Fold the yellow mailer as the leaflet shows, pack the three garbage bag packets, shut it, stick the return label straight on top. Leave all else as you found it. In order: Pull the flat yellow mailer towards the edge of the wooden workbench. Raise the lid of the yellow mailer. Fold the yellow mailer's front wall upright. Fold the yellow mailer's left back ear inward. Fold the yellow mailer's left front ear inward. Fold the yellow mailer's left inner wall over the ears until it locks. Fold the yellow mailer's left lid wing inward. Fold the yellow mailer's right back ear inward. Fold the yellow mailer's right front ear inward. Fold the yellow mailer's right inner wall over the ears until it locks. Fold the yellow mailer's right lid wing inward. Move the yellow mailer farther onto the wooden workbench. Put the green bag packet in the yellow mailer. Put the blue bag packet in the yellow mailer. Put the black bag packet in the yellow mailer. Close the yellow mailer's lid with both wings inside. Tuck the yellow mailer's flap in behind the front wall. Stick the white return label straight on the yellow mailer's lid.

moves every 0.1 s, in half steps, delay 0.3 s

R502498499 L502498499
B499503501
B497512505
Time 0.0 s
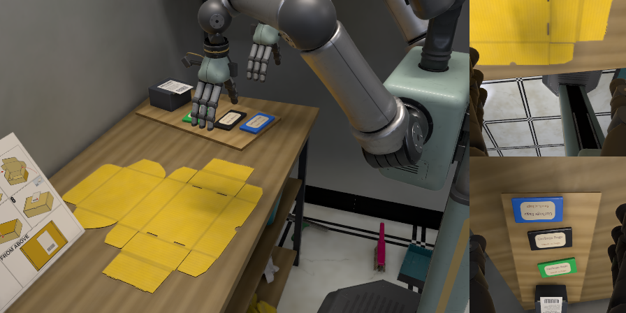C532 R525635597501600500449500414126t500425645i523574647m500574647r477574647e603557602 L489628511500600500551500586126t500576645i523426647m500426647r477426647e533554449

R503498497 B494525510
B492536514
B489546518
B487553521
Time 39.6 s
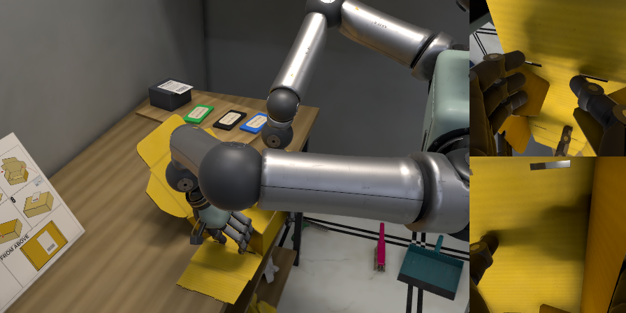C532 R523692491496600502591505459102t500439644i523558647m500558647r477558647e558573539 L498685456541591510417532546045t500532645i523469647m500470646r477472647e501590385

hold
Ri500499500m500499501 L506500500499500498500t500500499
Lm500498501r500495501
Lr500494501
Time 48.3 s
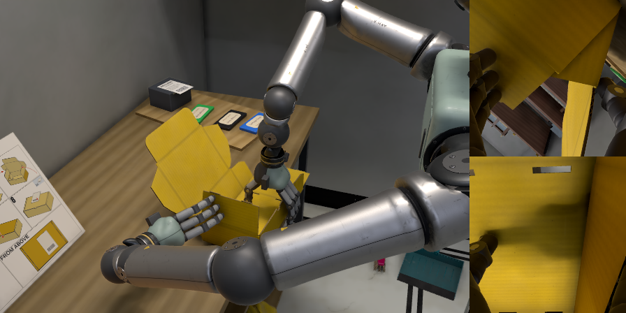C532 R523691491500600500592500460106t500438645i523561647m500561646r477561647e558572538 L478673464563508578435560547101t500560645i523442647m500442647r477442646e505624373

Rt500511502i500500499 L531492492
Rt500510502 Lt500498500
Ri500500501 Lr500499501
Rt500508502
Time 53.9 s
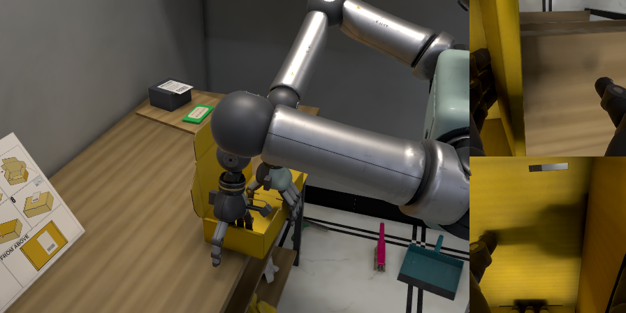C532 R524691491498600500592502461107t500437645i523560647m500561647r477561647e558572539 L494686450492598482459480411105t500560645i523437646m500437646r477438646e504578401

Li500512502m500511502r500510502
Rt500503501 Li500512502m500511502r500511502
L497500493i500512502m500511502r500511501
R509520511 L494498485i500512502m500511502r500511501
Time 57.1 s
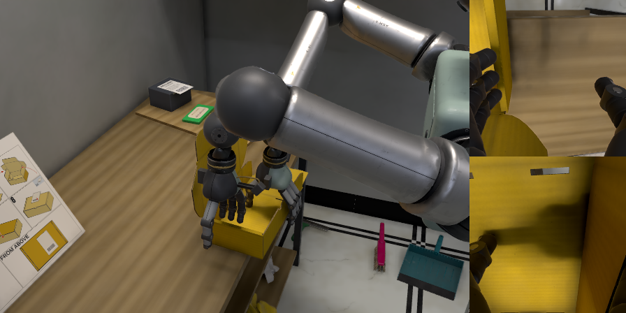C532 R524691491498600500592502461107t500437645i523561647m500561647r477561647e558572539 L490667446494599487459486410100t500559645i523442647m500442647r477442647e508564391

L502522504
Rt500509502 L502524504
L501520502
L500522500
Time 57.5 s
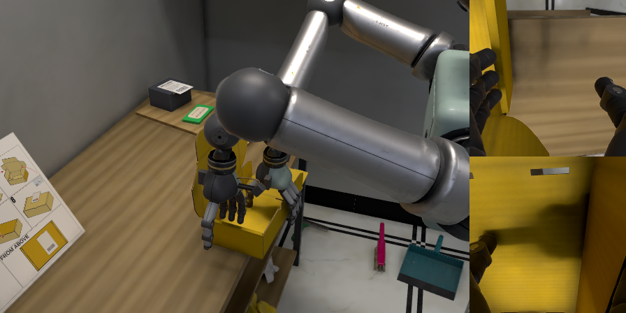C532 R524691492498600500592502461107t500437645i523561647m500561646r477561647e558572539 L490669446494599487459486410100t500559645i523442647m500442647r477442647e508565391

Rm500500501 L500528500i500499500r500499500
Ri500500501 L499534498
L498534496m500500501
L500520496r500502501
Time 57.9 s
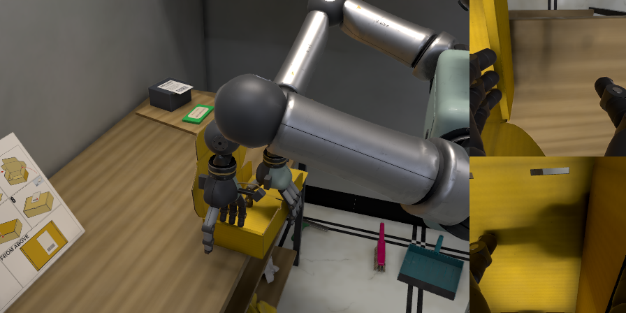C532 R524691491498600500592502461107t500437645i523561647m500561646r477561647e558572539 L491672446495599489459488410100t500559645i523442646m500442646r477442646e507567391

L500508496i500504501m500504501r500503501
Ri500498500 Lr500504501
Rm500499500 Li500505501m500505501r500504501
Ri500498500 L500498496r500505501
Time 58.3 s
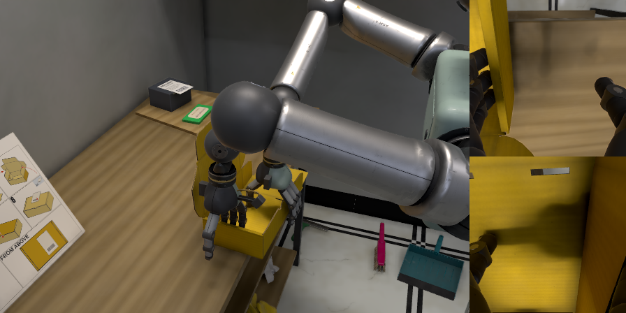C532 R524691492498600500592502461107t500437645i523562647m500561647r477561647e558572539 L491676447495599489459488410103t500559645i523439646m500439646r477439646e506570392

L500468496i500506501m500505501
Ri500499500 L498436494m500506501r500505501e517458493
L498442496i500506502r500506501
L502474499i500503501m500503501r500503501
Li500499500m500499500r500499500
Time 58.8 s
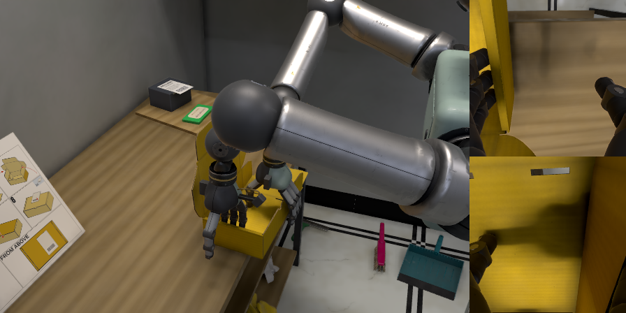C532 R524691492498600500592502461106t500437645i523561647m500561647r477561647e558572539 L491674447495599488459487410103t500560645i523439646m500439646r477440646e506569392

L499500503i500498499m500497499
Rm500500499 Li500497499r500498499
hold
R509498507 L499498498507510501500t500496500i500503500m500502500r500502500
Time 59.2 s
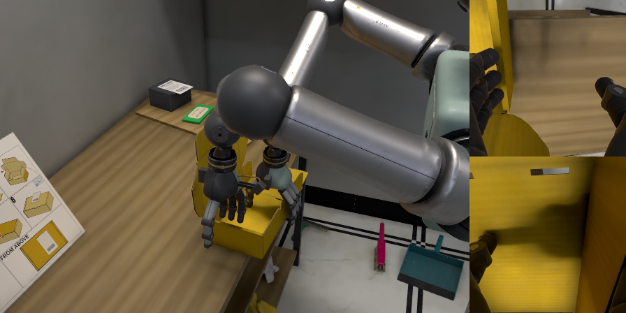C532 R524691492498600500592502461106t500437645i523560647m500561647r477561647e558572539 L491667446494599487459486410098t500560645i523445647m500444647r477444647e508564391

R509452507i500500499m500501500 L496496491524532505500t500493500i500507500m500506500r500506500
R504408500496508491500t500508501 L495492483536550509500t500490499i500510500m500510500r500509500
R502392499498516496500t500498499i500501500e535440505 L497490477539554510500t500490500i500511500m500511500r500511500
R497416503501528497500t500494499e526456505 L497492477539554510500i500511500m500512500r500511500
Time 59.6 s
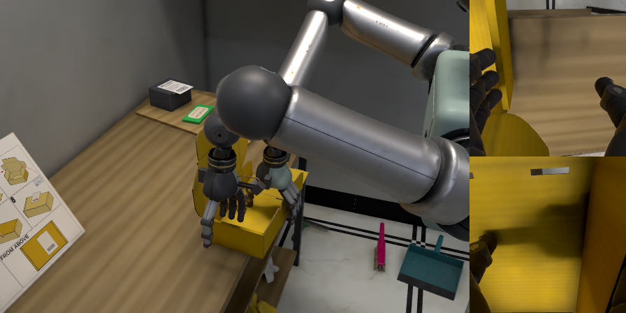C532 R524691492499600500592501461105t500438646i523560647m500560646r477561647e559571540 L490667446494599489457488411099t500559645i523443647m500442646r477443647e508564389

R487454512502546499500t500493499e510484504 L495494483541556509500t500494500i500512500m500512500r500512500
R480486519500558500500t500495499e500506506 L489496485540556507500t500494500i500512500m500512500r500512500
R480502519501562502500 L489498485540556507500t500493500i500511500m500512500r500512500
R483516518503560501500 L489496485541556509500t500492500i500505500m500505500r500505500e532568409
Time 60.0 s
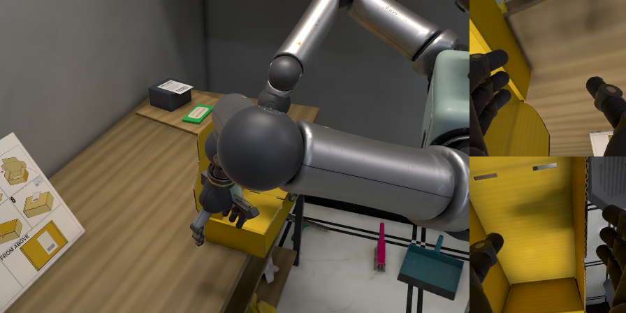C532 R524671493502600499587498450102t500442646i523561646m500561646r477561647e566560542 L489665443489597520426505433077t500549645i523455647m500454646r477454647e510567361

R486534514503558501500 L493496483539556510500t500491500i500504500m500505500r500505500e528566430
R491562510501552502500 L491496484539556510500t500490500e520548455
R496590506501540502500 L487496488539556510500t500497500i500503500
R502594504501526502500 L481496491539556510500t500487498i500508499m500508499r500508499
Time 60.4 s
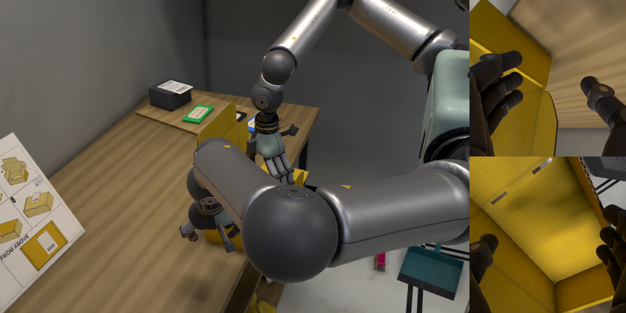C532 R520670496501600499561499421106t500438645i523561647m500561646r477561647e566563544 L487665441497588547407514467060t500544645i523466647m500466647r477466647e517579338

R501560502501512502500 L476496495541556509500t500498500i500501500m500501500r500501500
R503530501 L460496508533546508500t500495499i500501500m500501500r500501500
R504520500 L429496533519526505500t500501500i500497500m500497500r500497500
R505524502 L432496556508512503500i500498500
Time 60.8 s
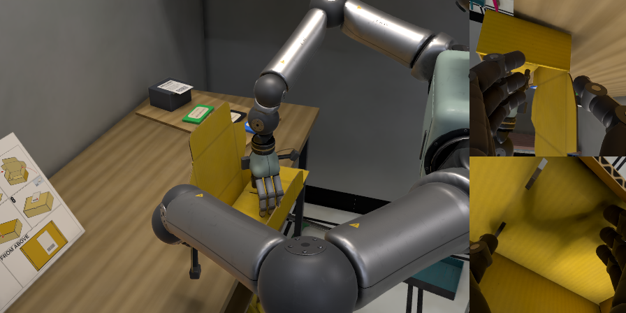C532 R518688498501600500528500404106t500438645i523562647m500561646r477561647e560575544 L484664437519569570402509518046t500535645i523471646m500471646r477470647e519587332

L476496568m500498500
Rr500501500 L520496563500500500500
R505524502 L544494549
Rm500499501 L556496531500490500500e512500476
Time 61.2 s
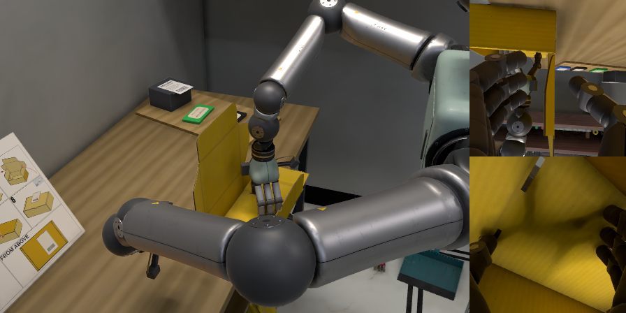C532 R517691498500600499526499404107t500437645i523561646m500561646r477560646e560578545 L473663441533558575409500540043t500531645i523471646m500471646r477471646e510590346

Ri500499501 L564498513500474500500
L567500505499460498500
Rm500498501 L564498513500454500500
Rt500501501r500501501 L560498530500450500500
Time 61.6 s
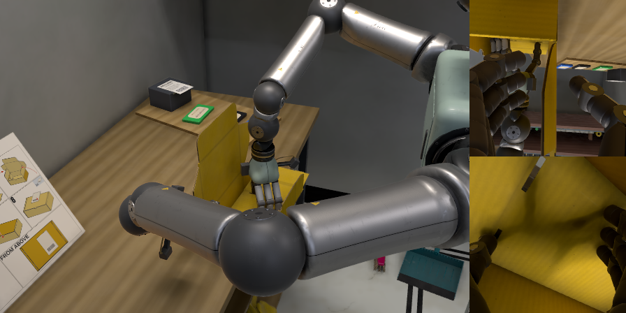C532 R517691498500600499526499404107t500437645i523562646m500562646r477561646e560578544 L479662454532557575408500539044t500532645i523470646m500470646r477470646e509591347

Ri500499501 L552498548500450500500
L545498563500452500500t500497500e484504519
L533500571500452500500e465498551
Rt500502501 L523498562502462499500t500493500
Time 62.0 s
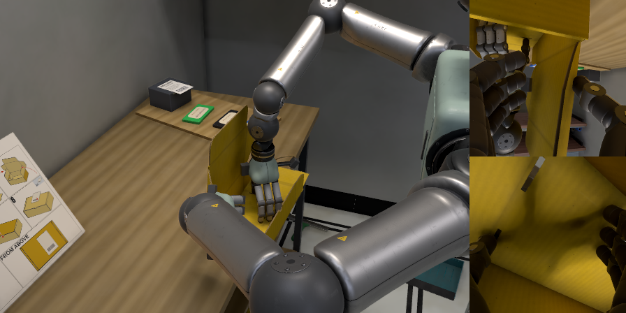C532 R517691498500600499526499404107t500436645i523561646m500561646r477560646e560578545 L491662456505558581400500506047t500534645i523470646m500470646r477470646e518595333

Rr500502500 L510500535t500493500
Rt500503501 L503502512500496500500
Rr500502500 L499500503t500496500
L499500481497512499500
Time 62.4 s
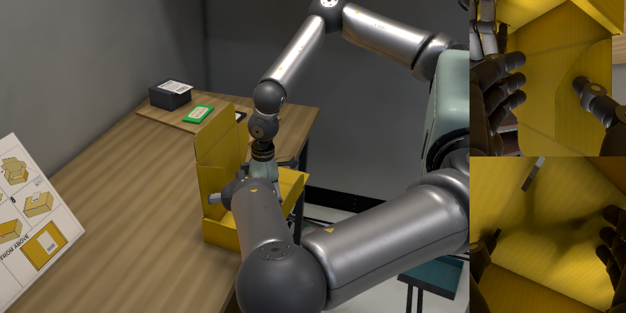C532 R517691498500600499526499403107t500436645i523561647m500561647r477560647e560578545 L498661468476557578404500471047t500534645i523470646m500470646r477470646e513595340

L495498440497530497500t500499500
Rm500498500 L503494417490542491500
Rm500497500 L522490426478546483500t500502500
R507504501t500503500 L537486448469544476500t500503500
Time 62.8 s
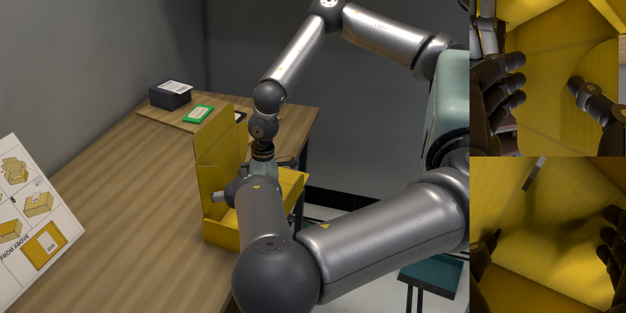C532 R517691498500600499526499403107t500437645i523562647m500562647r477561647e560578545 L498662468477558578404500472042t500529645i523470646m500470646r477470646e513595340

R507460501e508468494 L542484461463542472500e479444539
R504414500m500501500e520440496 L536484472467532477500
R504386500t500499500r500499500e530428500 L524486484482518488500
R507408497i500501500
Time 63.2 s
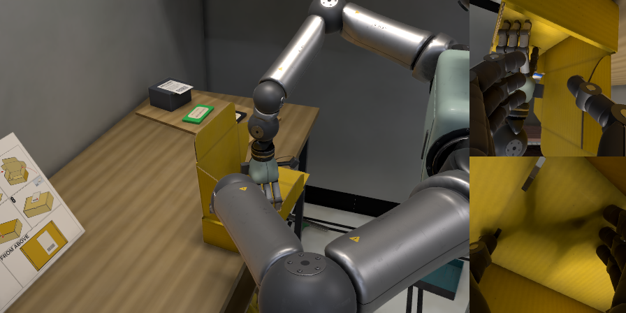C532 R517691498500600499526499403105t500437645i523561647m500560647r477562647e560578545 L503660452509569572401510503043t500530645i523470646m500470646r477470646e519590332

R506454498 L506500498
hold
R499502503
hold
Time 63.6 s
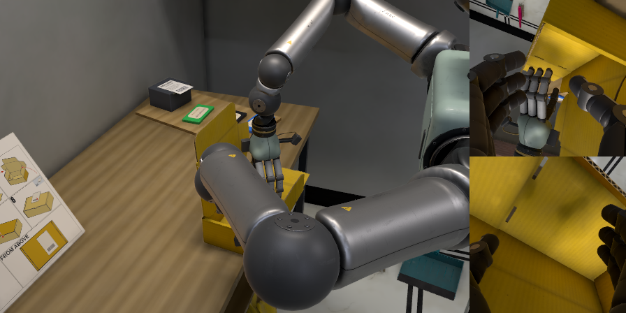C532 R518671498500600500527500404104t500438645i523560647m500560647r477562647e565565545 L508658448527576559404522515044t500532645i523470646m500470646r477470646e516584337

hold
hold
R504498498 L504498498
L504498500
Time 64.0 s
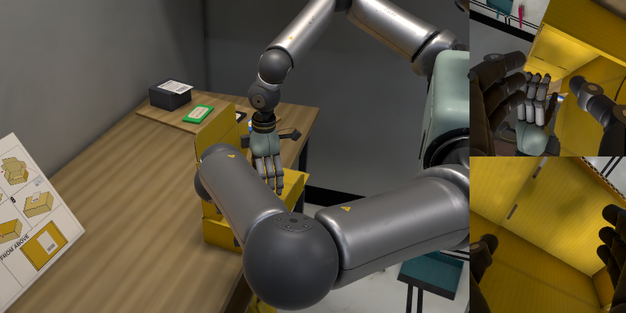C532 R518670498500600500527500404105t500438645i523561647m500561647r477561647e566564545 L507659448527576559404522515044t500532645i523470646m500470646r477470646e516583337

hold
hold
hold
R517502525493482509500t500503500i500499500m500497500r500498500 L501506523476484504500
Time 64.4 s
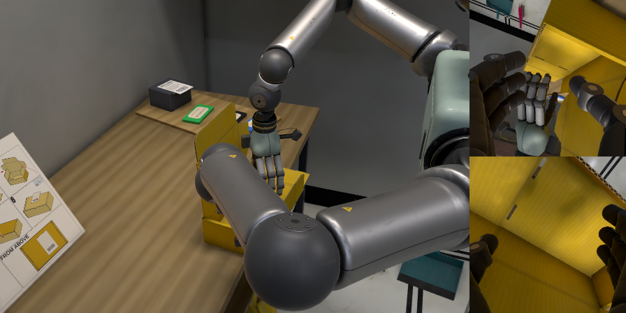C532 R518670498500600500527500404105t500438645i523561647m500561647r477561647e566564545 L508658448527576559404522515044t500532645i523470646m500470646r477470646e516583337

R530504552483462518500t500507500i500495500m500493500r500494500 L499512546453468506500
R538506567481456521500t500510500i500492500m500490500r500491500 L504512561445462509500
R537506565481456521500t500510500i500490500m500489500r500489500 L502512564444462510500
R534506557482456520500i500490500m500489500r500489500 L498516557445462509500
R533506554483456522500t500505500i500490500m500489500r500489500e607552575 L494522554449462508500e497460692
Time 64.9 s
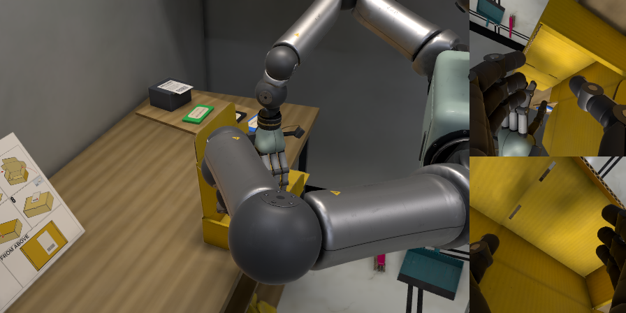C532 R520670500496600497536498407103t500439645i523561647m500559647r477560647e574565554 L507659451521583552403522505044t500532645i523470646m500470646r477470646e511578348

R533504554481458523500t500505500i500489500m500488500r500489500e612564567 L495550556460472508500
R532506558480458521500t500506500i500489500m500488500r500488500e606568552 L495580556473482507500
R529510560480458521500t500508500i500489500m500489500r500488500e592568536 L497604534486490503500
R523518556476462521500t500509500i500489500m500495500r500495500e577566525 L497610510
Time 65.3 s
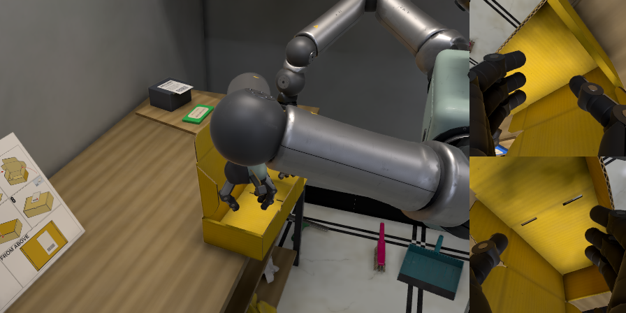C532 R527672514484597479565494424080t500449645i523549647m500546647r477548647e596573572 L506663464506598518405511470044t500532645i523470646m500470646r477470646e506567385

R507530549467474520500t500509500i500495500m500496500r500495500 L498580496
R489542546457488517500t500509500i500495500r500497500 L500540496
R469548545456496514500t500502500i500499500m500499500r500499500 L503524497
R453544543461500510500t500508499i500493499m500494499r500494499 L502520499
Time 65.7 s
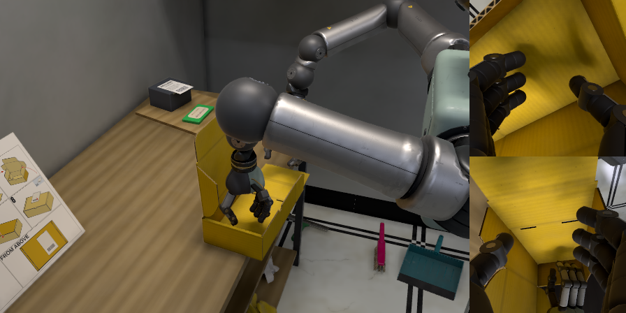C532 R533675528479587455587497452059t500456645i523535647m500533647r477534647e618588581 L505685473501600499410501457044t500532645i523470646m500470646r477470646e506577407

R435530535474502506500t500502500i500499500m500499500r500498500 L504520498
R424516527489502505500t500505500r500499500 L502520499
R449504512t500509498i500497499m500497499r500496499 Lt500500501m500499501r500499501
R484500502498500501500t500503500i500501500m500501500r500501500 Li500499501
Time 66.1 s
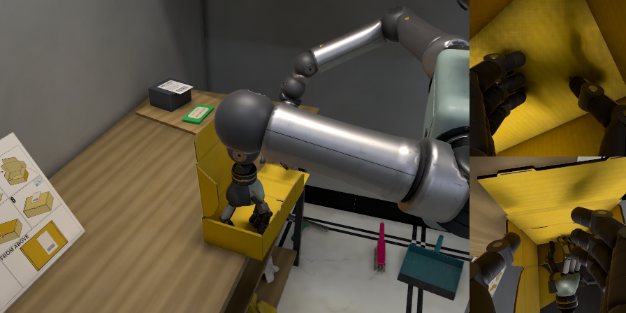C532 R527683538474566430591492458050t500463645i523531647m500530646r477531647e616598582 L504690472500600500410500457044t500532644i523470646m500470646r477470646e505581408

R498496501
Ri500502500 Li500499501
R498498494502502499500
R490498471
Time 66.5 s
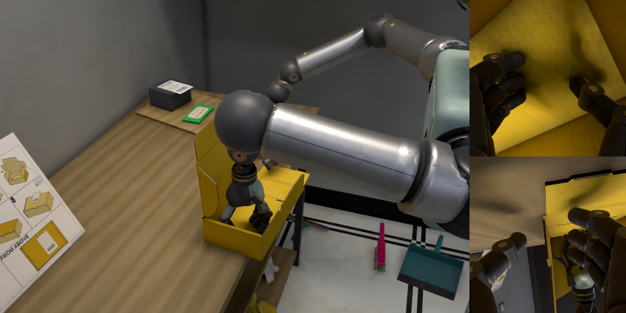C532 R517686541472561426591491459041t500470644i523528646m500528646r477528646e607601580 L504690472500600500410500457044t500532644i523470646m500470646r477470646e506581409

R485496448 Li500498501
R492496438 Lm500498501r500498501
R511498442500502500500 Lt500501502
R531498448503502501500e528494506 Li500498501
